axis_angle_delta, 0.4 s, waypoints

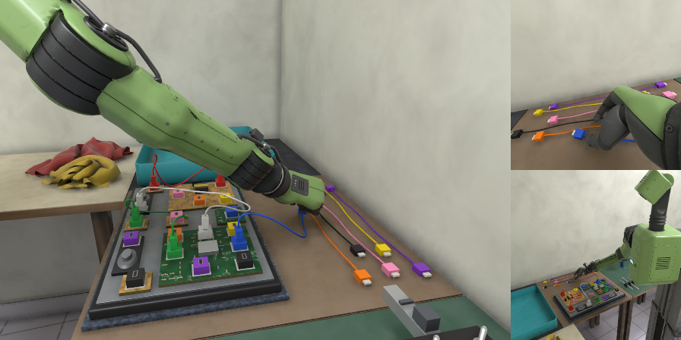R 393 -644 52, 70 13 -70, 14 -99 -4, 16, tips 15 26 124, 15 69 125, 7 44 74, -10 41 66. Base. Camera -295 -717 359, 92 24 -32, 25 -97 -1

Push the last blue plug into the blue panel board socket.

position: 0.4 0.2 -0.4; rotation: -0.90 0.04 -0.44 0.2; gripper: 1.6; thumb: 0.0 0.0 0.0; index: 0.0 0.0 0.0; middle: -0.1 0.0 0.0; ring: 0.0 0.0 0.0
base: 0.0 0.0 0.0
